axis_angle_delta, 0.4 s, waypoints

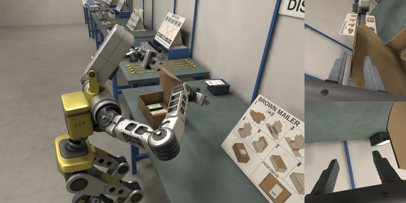R 490 -219 196, 78 31 -54, -37 93 0, 61. L 433 127 263, 21 -97 -11, -36 3 -93, 30. Base. Camera -143 -995 724, 38 79 -48, 91 -43 1

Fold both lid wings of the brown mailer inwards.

right position: -0.7 -0.1 0.2; rotation: -0.06 -0.98 -0.21 3.5
left position: 0.2 4.7 5.4; rotation: 0.53 -0.81 0.25 16.1; gripper: 6.3
base: 0.0 0.0 0.0
